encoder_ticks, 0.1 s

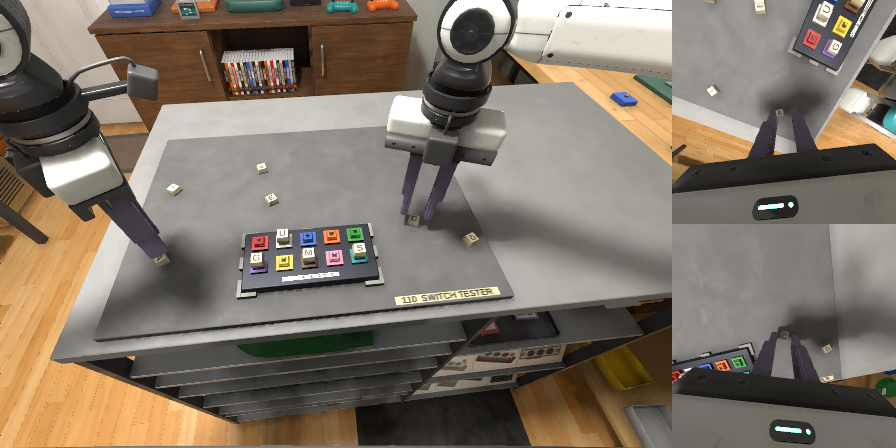R joints 102 33 -99 99 99 -86 81, 462 -128 50, 0 0 -100, -27 -96 0, 26. L joints 115 59 -107 121 103 -87 7, 382 250 76, 1 -1 -100, -79 -62 0, 26. Torso joints 350. Base. Head 0 52. Camera 145 0 412, 62 0 -79, 0 -100 0
3205,2419,923,3169,3180,1070,2967,26,3358,2724,827,3421,3220,1055,2130,26,350,0,0,2048,2048,2639

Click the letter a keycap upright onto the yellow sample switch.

3205,2419,922,3169,3179,1070,2967,26,3343,2742,806,3415,3195,1066,2139,26,350,0,0,2048,2048,2639
